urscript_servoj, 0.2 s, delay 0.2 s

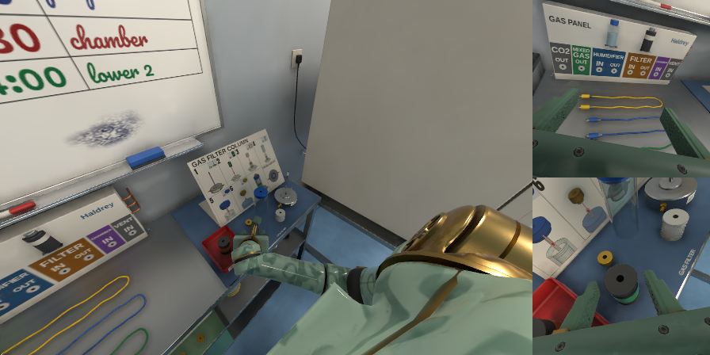R joints 9 19 -38 104 -1 -101 -70, 451 -242 62, 62 -47 -63, -61 -80 0, 60. L joints -15 103 -48 130 94 66 128, 359 409 211, 94 -12 -31, -12 -99 0, 110. Torso joints 391. Base. Head -37 40. Camera 116 -51 658, 61 -46 -64, -60 -80 0
servoj([0.1601, 0.3322, -0.6689, 1.8179, -0.0148, -1.7654, -1.2275]) # right
rq_move(115) # right
servoj([-0.2678, 1.7937, -0.8391, 2.2616, 1.6417, 1.1599, 2.2400]) # left
rq_move(0) # left
set_torso([0.391])
set_base([0.000, 0.000, 0.0000])
set_head([-0.6460, 0.6971])

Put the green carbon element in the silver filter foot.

servoj([0.1954, 0.3517, -0.6761, 1.7433, -0.0127, -1.6946, -1.2252]) # right
set_base([0.000, 0.000, -0.0001])
